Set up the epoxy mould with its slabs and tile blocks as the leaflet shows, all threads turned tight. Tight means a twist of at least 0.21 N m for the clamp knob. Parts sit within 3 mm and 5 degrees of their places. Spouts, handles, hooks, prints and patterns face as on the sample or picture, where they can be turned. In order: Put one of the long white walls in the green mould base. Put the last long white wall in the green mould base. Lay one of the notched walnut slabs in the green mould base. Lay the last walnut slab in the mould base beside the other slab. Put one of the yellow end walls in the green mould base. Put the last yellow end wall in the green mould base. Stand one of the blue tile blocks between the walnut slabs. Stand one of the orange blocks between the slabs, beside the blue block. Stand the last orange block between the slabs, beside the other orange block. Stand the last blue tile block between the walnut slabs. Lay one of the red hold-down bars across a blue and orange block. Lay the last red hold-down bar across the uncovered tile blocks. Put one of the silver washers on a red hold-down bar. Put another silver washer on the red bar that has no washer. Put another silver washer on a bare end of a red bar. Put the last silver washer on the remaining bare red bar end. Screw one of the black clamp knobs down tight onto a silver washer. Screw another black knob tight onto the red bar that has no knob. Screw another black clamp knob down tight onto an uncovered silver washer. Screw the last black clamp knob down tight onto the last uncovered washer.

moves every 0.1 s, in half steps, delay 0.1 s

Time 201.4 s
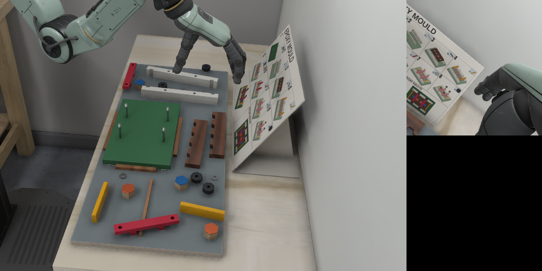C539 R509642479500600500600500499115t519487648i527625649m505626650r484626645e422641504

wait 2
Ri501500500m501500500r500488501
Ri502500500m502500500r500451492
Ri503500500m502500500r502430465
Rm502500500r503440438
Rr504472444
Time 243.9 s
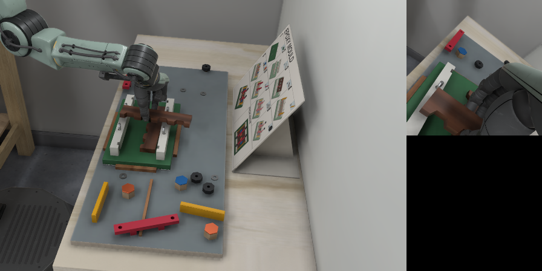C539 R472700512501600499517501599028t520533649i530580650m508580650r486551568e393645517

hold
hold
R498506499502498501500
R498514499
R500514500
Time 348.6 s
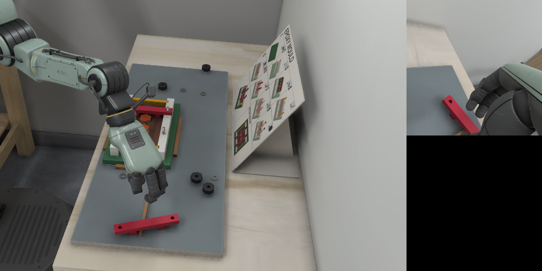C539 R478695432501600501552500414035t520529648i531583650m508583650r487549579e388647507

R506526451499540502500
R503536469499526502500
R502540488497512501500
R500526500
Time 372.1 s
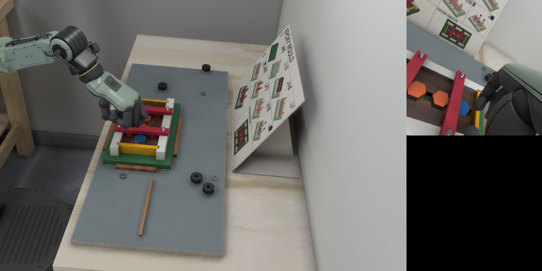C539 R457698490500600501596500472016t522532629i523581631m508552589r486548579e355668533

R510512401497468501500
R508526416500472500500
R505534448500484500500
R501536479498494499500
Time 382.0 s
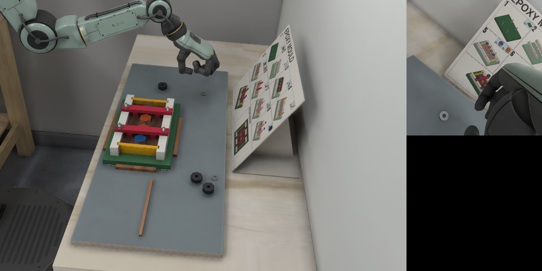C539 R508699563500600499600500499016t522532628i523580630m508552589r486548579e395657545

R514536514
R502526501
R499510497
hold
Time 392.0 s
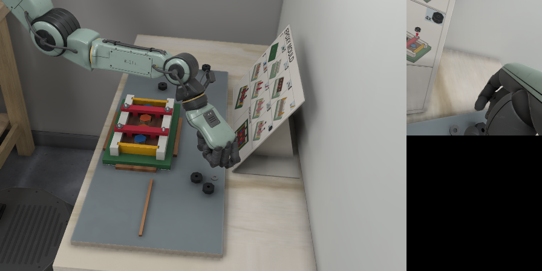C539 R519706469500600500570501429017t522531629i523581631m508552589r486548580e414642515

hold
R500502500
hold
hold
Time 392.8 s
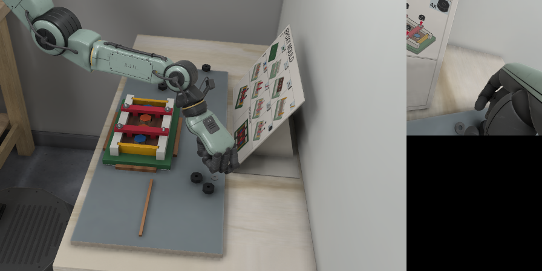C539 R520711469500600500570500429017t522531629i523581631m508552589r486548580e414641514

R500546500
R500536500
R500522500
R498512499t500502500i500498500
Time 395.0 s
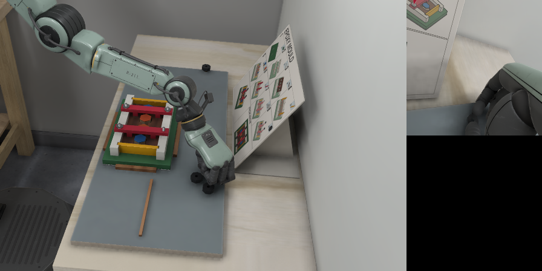C539 R520720469500600500570500429005t522538629i524570631m508552585r486548576e417639514

R500480500
R503480499
hold
R500498500
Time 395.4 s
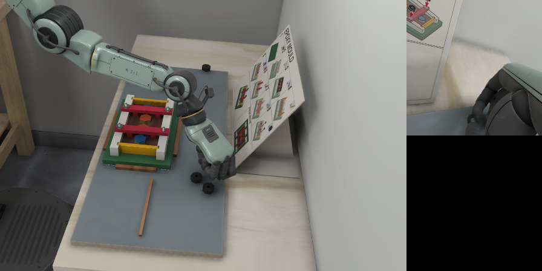C539 R520717468500600500570500429005t522538629i524570631m508552585r486548576e416640514

hold
hold
R500480500
R500456500
R494436504
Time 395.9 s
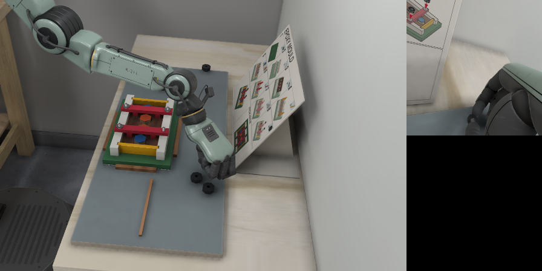C539 R520715468500600500570500429005t522538629i524570631m508552585r486548576e415641514

R484426513500498500500
R467438526500496500500
R451462539501496503500
R439480550501494503500
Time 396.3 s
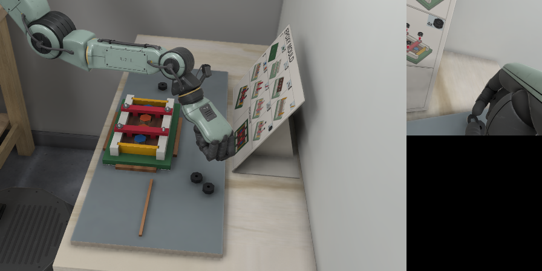C539 R516701471501600500571499430005t522538629i524570631m508552585r486548576e409646517

R431492557500492500500
R424500561499492502500
R421502562501492503500
R424502561501492503500
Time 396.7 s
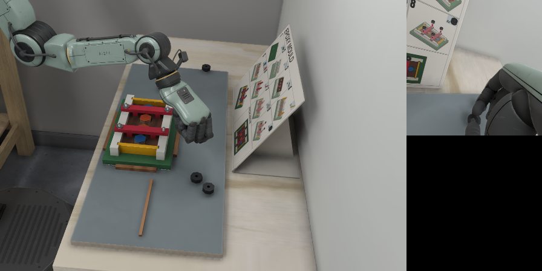C539 R501698483501600499575499434005t522538629i524570631m508552585r486548576e394657524

R429504559501492503500
R441508548502494501500
R463518529502496501500
R482520514
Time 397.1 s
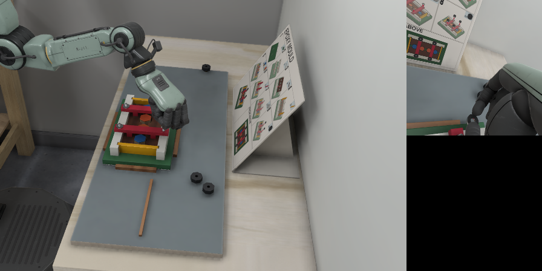C539 R486698495501600499578499438005t522538629i524570631m508552585r486548576e378664530

R493514506
hold
hold
hold
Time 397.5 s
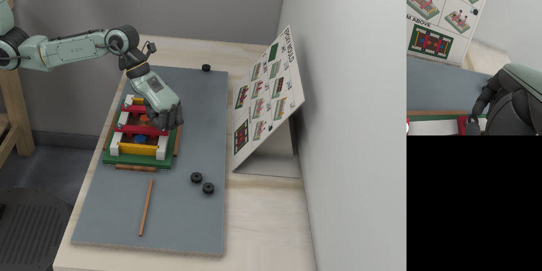C539 R483701497501600500579499438005t522538629i524570631m508552585r486548576e375665531

R499506497
R500512496
R501514498
R500512500
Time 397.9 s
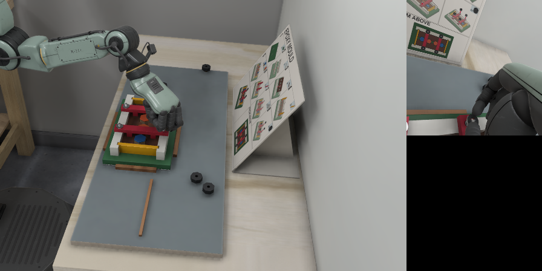C539 R483702497500600500579500438005t522538629i524570631m508552585r486548576e375665531

hold
R500502500
hold
hold
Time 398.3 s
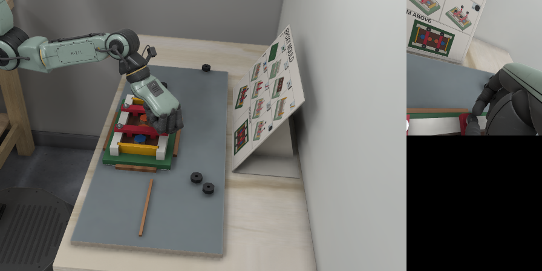C539 R483704497500600500579500438005t522538629i524570631m508552585r486548576e374665531

R500504500
R500508500
Rt500501500i500499500
R500500500t500499500i500501500
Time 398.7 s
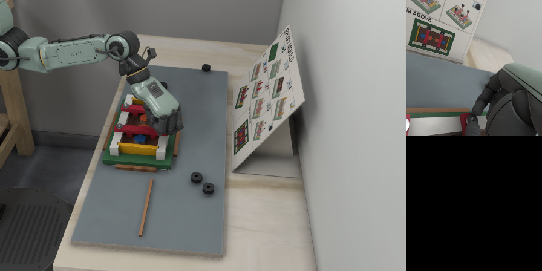C539 R483705497500600500579500438005t522538629i524570631m508552585r486548576e374665531

hold
Rt500498500i500502500
Rt500496500i499506500m500500502r500500502
Rt500493501i499509500m500500503r500500503
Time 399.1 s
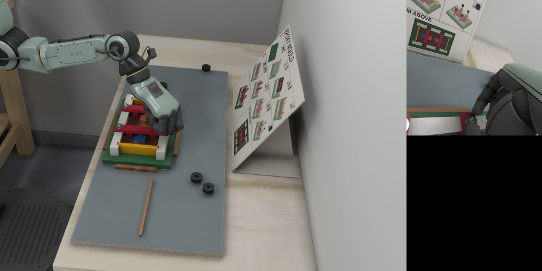C539 R483705497500600500579500438007t522536629i524572631m508552585r486548576e374665531

Ri499509500r500500503
Rt500497500m499500502r500500502
Rt500500499
Rm500500501r500500501
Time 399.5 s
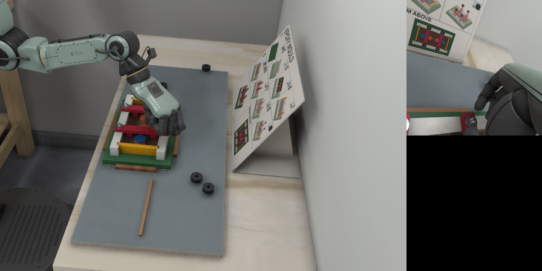C539 R483705497500600500579500438017t522531629i523581631m508552589r486548579e374665531

R499496502m500500501
R499482502
R500470500
R500464500
R500466500
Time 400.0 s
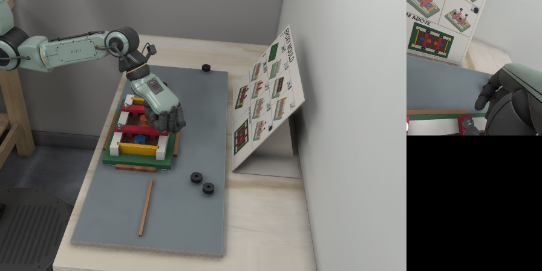C539 R483700497501600500579499438017t522531629i523582631m508552590r486548580e375665531

R500480500
R500494500
hold
hold
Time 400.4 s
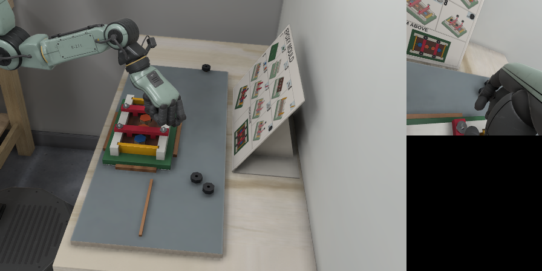C539 R483697497500600500579500438017t522531629i523582631m508552590r486548580e376664530

hold
Rt501497505i499504506m500500505
Rt501486516i500518517m499506526
Rt502473520i501534518m498532550
Rt501465514i507535511m500561552
Rt498470503i507523501m501564532
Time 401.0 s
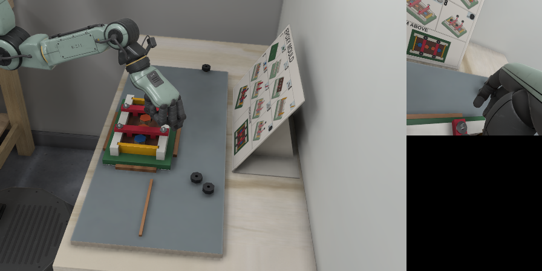C539 R483697497500600500579500438059t524511647i523609650m506568630r486548580e376664530

Rt496483498i506509499m502540509
Rt496492498i503504499m501519500
hold
hold
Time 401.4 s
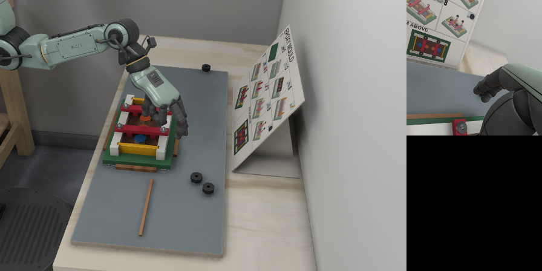C539 R483697497500600500579500438115t520488648i530625649m508621650r486548580e376664530

hold
hold
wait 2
R505492515500496500500t500508501i500493501m500496500
R511484534500492500500t500512501i500490501m500493500
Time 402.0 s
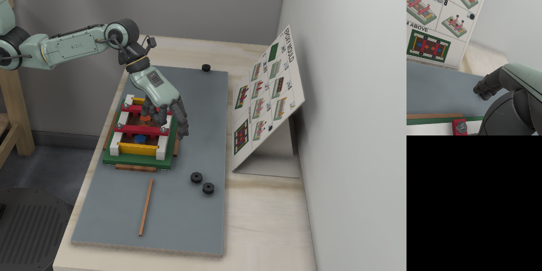C539 R484696498500600500580500439115t519488648i531624649m508625650r486548580e376664531

R518488560500486500500t500513501i500488501m500490500
R525496582500480500500t500511500i500490500m501489500
R527500593500478500500t500511500i500490500m501489500
R527500598500478500500t500511500i500489500m500489500
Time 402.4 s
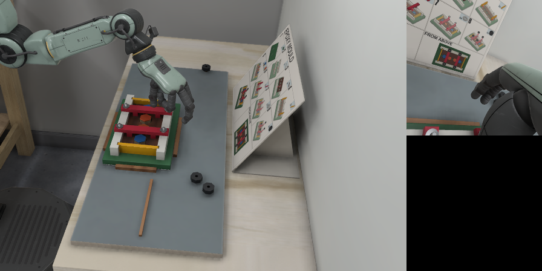C539 R488694512501600500586499449090t519503649i530611650m508613650r486548580e378664533

R529500599500476500500t500511500i500489500m500489500
R529500599502476501500t500511500i500489500m500489500
R529500599502476501500t500510500i500489500m500489500
R530500597503476499500t500510500i500489500m500489500
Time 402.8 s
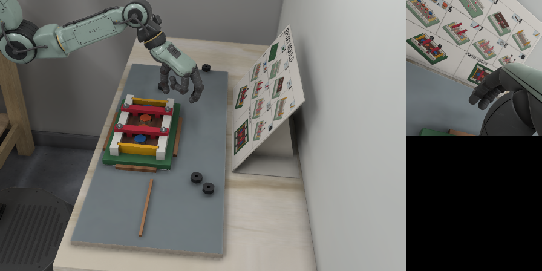C539 R494695534500600499594500465063t519516649i530597650m508599650r486548580e381663537

R530498597503476499500t500507500i500495500m500490500
R529500599500478500500t500502500i500496500m500495500
R529498599500478500500t500502500m500497500
R529500599503476499500t500501500i500497500r500500499
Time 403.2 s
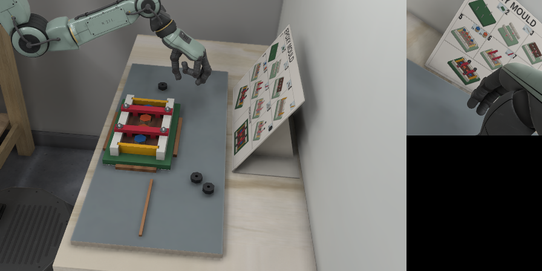C539 R500695556500600499598500482046t519524649i530589650m508589650r486548580e387661543

R529500599503476499500t500499500i500499500r501500500
R530498597501476498500t500501500i500499500r501500500
R528498596500476500500r500500501
R527500598502476501500
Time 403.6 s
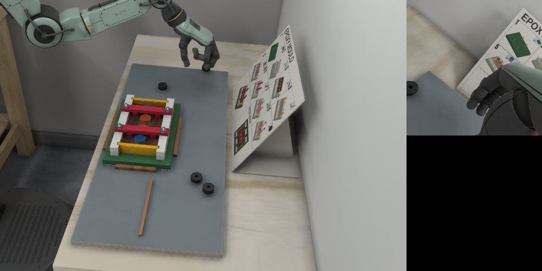C539 R507695578500600499600500501044t519524649i530587650m508588650r487548580e395656549

R529500599503478499500
R529504594503478499500
R524524584501480498500i500501500
R520544565501484498500
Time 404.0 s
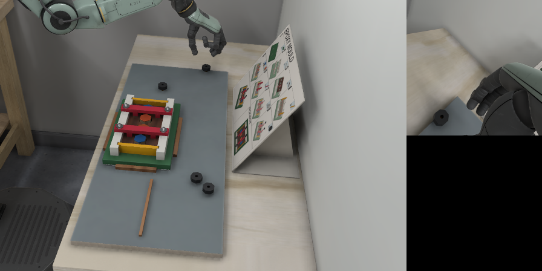C539 R513696600500600499598500518043t519525649i530586650m508588650r487548580e404650558

R513548539503490499500
R506542513
R500526500
hold
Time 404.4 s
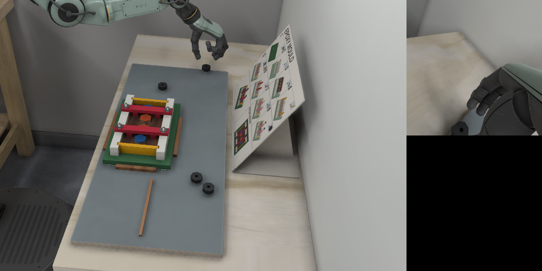C539 R515705607500600500597500524044t519525649i530587650m508588650r487548580e408646562

hold
hold
R503520497500502500500
R506538496500504500500
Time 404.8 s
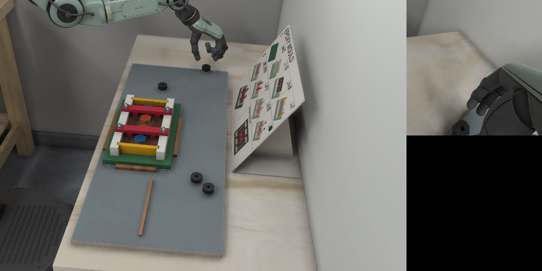C539 R515706607500600500597500524044t519525649i530587650m508588650r487548580e408646562

R505544498
R503538499t500502500i500497500m500499500
R498528499t500505500i500494500m500495500
R498514499
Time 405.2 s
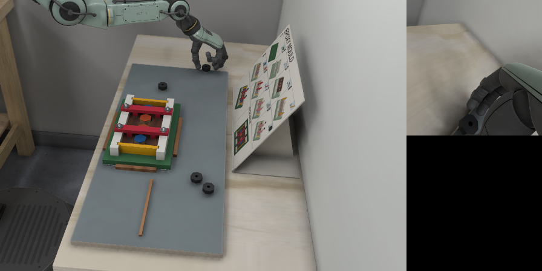C539 R516716607500600500597500522040t520527649i530585650m508586650r487548580e409645562

R500504500t500505500i500494500m500495500
Rt500504500i500494500m500495500
Rt500504500i500494500m500495500
Rt500504500i500494500m500495500
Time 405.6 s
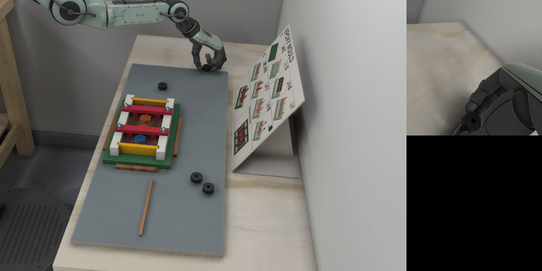C539 R516716607500600500597500522029t520532649i530578650m508580650r487548580e409644562

Rt500499500i500499500m500495500
Rm500495500
Rt500505499i500496499m500499500r500500499
Rt501512498i500493499m500499499r500500497
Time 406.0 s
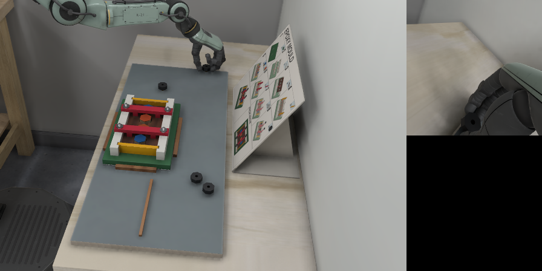C539 R516716607500600500597500522027t520530649i531577650m508575650r487548580e409644562

Rt501513497i499493498r500500496
Rt501512497m500497498
R500498500t501512497i499493498m500495498r500500496
R500478500i499492498
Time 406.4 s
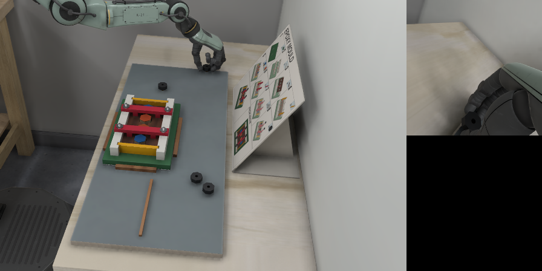C539 R516716607500600500597500522024t519533649i531576650m508577650r487548576e409644562

R498452499t502512497r500500497
R496426494t502513497i498491497r500501497
R490412486t502514497m499494498r500501497
R478426462499496502500t502516496i498490497r500501497
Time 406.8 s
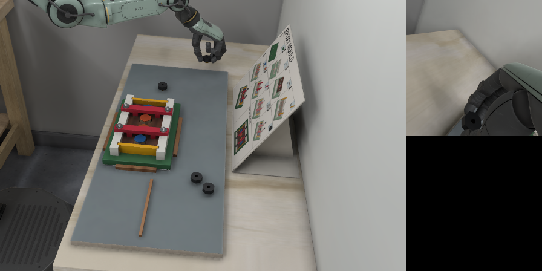C539 R515701605501600500597499522024t519533649i531575650m508576649r487549571e407647561

R461452434499494502500m499494498r500501497
R451476415499494502500r500501497
R447492407499492502500r500501498
R444500404499492502500
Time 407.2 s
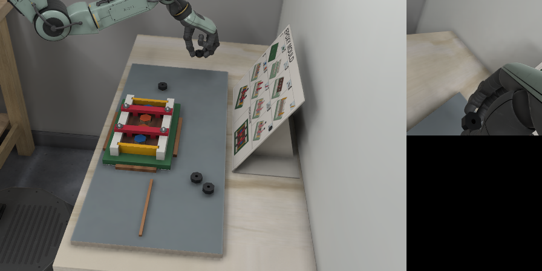C539 R507694591501600500596499526024t519533649i531575650m508576649r487550568e400653554

R444502406499492502500
R445502407499492502500
R446502405499492502500
R444502404499492502500
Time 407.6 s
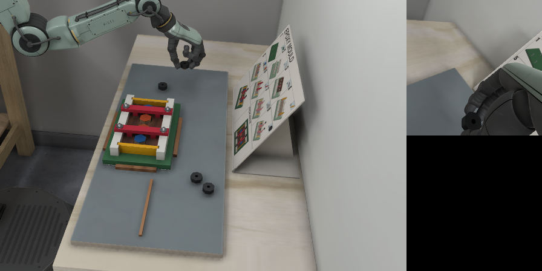C539 R495694571501600500595499532024t519533649i531575650m508576649r487551568e387661544

R444502404499492502500
R444502404499492502500
R444502404499492502500
R444502406499492502500
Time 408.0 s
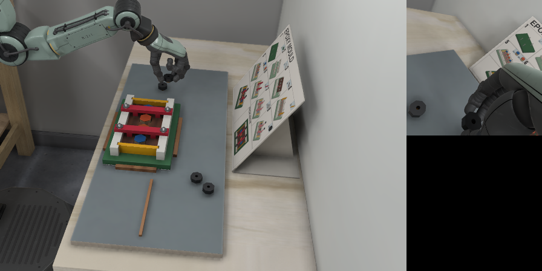C539 R482694550501600500592499538024t519533649i531575650m508576649r487551568e376665537

R444502406499492502500
R446502405499492502500
R446502405499492502500
R444502404499492502500
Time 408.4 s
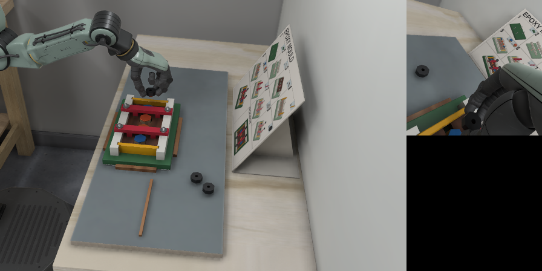C539 R470694529501600501590499544024t519533649i531575650m508576649r487551568e367667532

R444502404499494502500
R445502407499494502500
R450502413497492501500
R462504432
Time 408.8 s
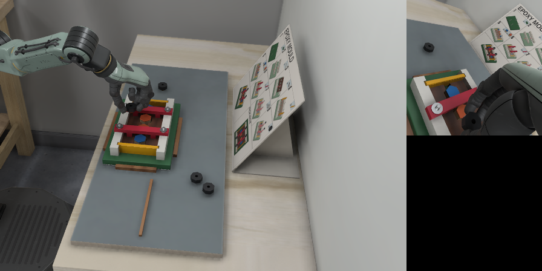C539 R458694509501600501587498549024t519533649i531575650m508576649r487551568e363667529

R474508456499496504500
R486508475
R495504490
R499500497
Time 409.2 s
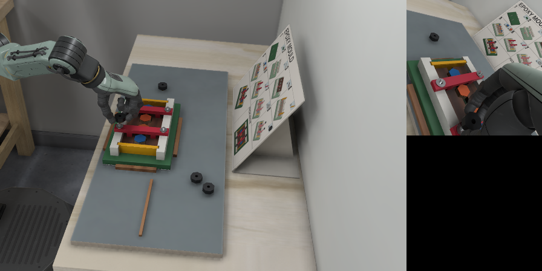C539 R453696500500600500586500551024t519533649i531575650m508576649r487551568e363667527

hold
hold
R499506502
R497512501
R497514501
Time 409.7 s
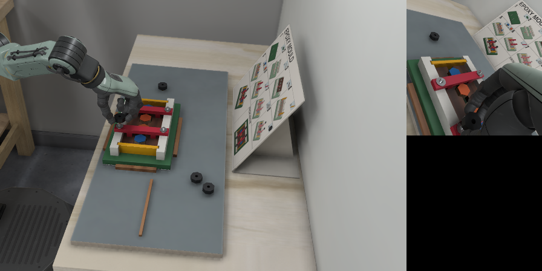C539 R453696500500600500586500551024t519533649i531575650m508576649r487551568e363667527

R497512501
hold
R500506500
hold
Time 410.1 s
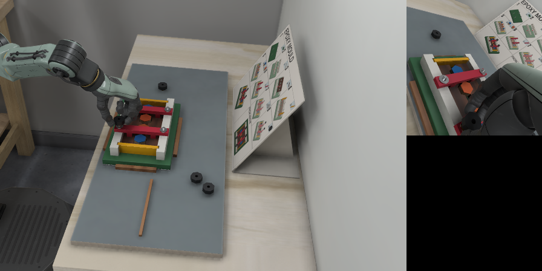C539 R452698500500600500586500551024t519533649i531575650m508576649r487551568e362667527

R500500500
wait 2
Rt502508499i499495499m500497499
Rt500501500i500499500m500499500
Rt500499500i500501500m500501500
R500500500
Rt500500499i500501500m500501500
R500498500t500499500i500501500m500502500
R504494501t500495500i500506500m500505500r500500501
